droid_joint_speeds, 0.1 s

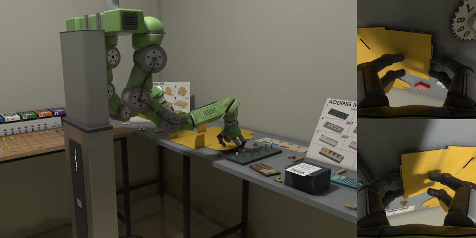R joints 16 -22 62 64 53 -106 -76, 533 -236 17, 35 25 -90, -15 97 21, 45, tips 18 -31 131, 18 30 131, -18 30 131, -18 -34 132. L joints 15 -12 43 78 57 -114 -70, 536 229 16, 34 -26 -90, 16 96 -21, 45, tips 18 31 131, 18 -30 131, -18 -31 131, -18 34 132. Torso joints 681. Base. Camera -642 -1294 510, 61 77 -22, 78 -62 -1

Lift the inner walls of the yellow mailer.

[-0.20, -0.34, -0.13, 0.44, -0.61, 0.80, 0.31, 0.65, 0.000, 0.000, 0.000, 0.000, 0.000, 0.000, 0.000, 0.000, 0.000, 0.000, 0.000, 0.000, -0.23, -0.26, -0.10, 0.36, -0.68, 0.70, 0.36, 0.65, 0.000, -0.007, -0.010, 0.000, 0.000, 0.000, 0.000, 0.000, 0.000, 0.000, -0.012, -0.005, 0.000, 0.000, 0.000, 0.00]
